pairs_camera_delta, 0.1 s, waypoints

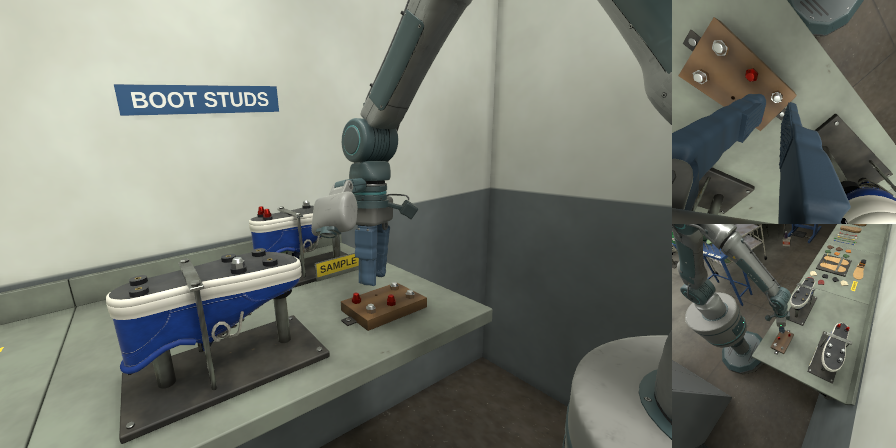R 61 100 638, 1 99 17, -54 15 -83, 23. Camera 353, -7 -97 -25

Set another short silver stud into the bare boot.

position x=+3 y=+17 z=+4 rotation rx=+0.1 ry=-3.3 rz=-1.2
